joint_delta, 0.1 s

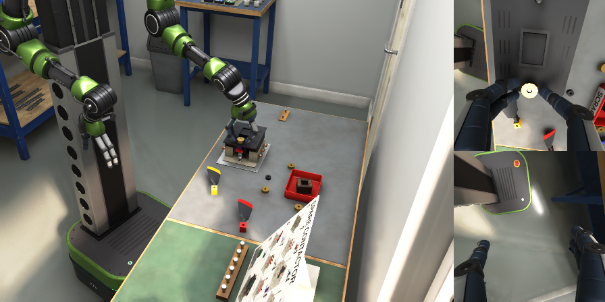R joints -7 -31 106 6 -112 11, 175 -201 888, 4 -1 -100, 100 -5 4, 126, tips 0 -75 146, 12 74 147, -12 74 147. L joints -7 -4 81 -21 -44 -145, 470 200 864, -5 -2 -100, 95 30 -6, 31, tips 0 25 146, 12 -23 147, -12 -23 146. Torso joints 840. Base. Camera 1189 -874 1732, -48 66 -58, 80 60 2

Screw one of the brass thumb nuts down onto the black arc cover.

Ri500500500m500500500 L462529469347345860501t500500500i500500500m500500500 B500500500
